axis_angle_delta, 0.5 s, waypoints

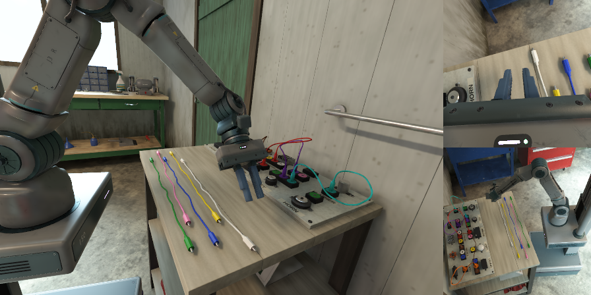R 564 -162 83, 18 -61 -77, -98 -11 -15, 18. Base. Camera 386 -521 318, 24 92 -31, 97 -23 7

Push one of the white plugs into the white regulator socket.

position: -3.3 -2.6 -2.2; rotation: -0.81 0.36 0.46 16.5
base: 0.0 0.0 0.0
